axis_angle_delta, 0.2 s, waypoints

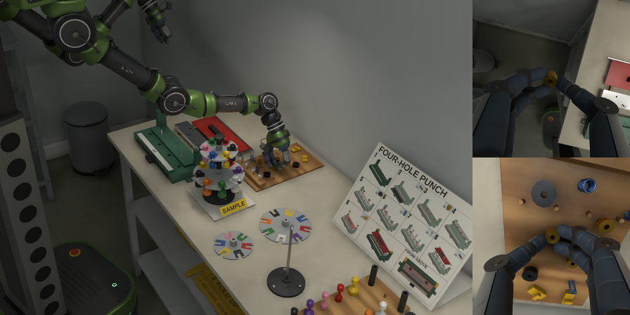R 617 -557 828, 0 0 -100, 1 100 0, 8, tips 0 -13 145, 12 15 146, -12 10 145. L 691 92 1085, 34 0 -94, -13 -99 -5, 8, tips 0 14 145, 12 -14 147, -12 -8 144. Base. Camera -719 -1515 2038, 62 53 -58, 66 -75 2

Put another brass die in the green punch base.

right position: 0.0 0.1 0.2; gripper: 0.0; thumb: 0.0 0.4 -0.1; index: 0.0 -0.6 -0.2; middle: 0.0 0.0 0.0
left position: 0.0 0.0 0.0; gripper: 0.0; thumb: 0.0 -0.4 -0.2; index: 0.0 0.7 -0.3; middle: 0.0 0.0 0.0
base: 0.0 0.0 0.0
